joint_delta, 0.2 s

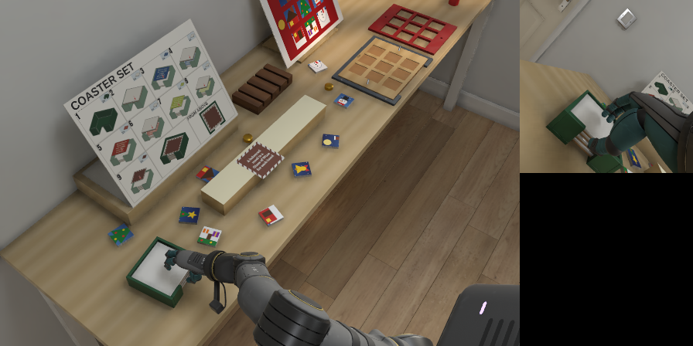R joints -53 45 -51 120 -30 -45 49, 560 115 56, 39 14 -91, 86 30 41, 40, tips 13 12 104, 18 66 105, 3 65 106. Torso joints 509. Base. Camera 6 386 1094, 47 -44 -76, -68 -73 0

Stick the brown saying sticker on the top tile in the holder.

R457458458581569416432499t500501500i500500500m500500500 T499 B500500500
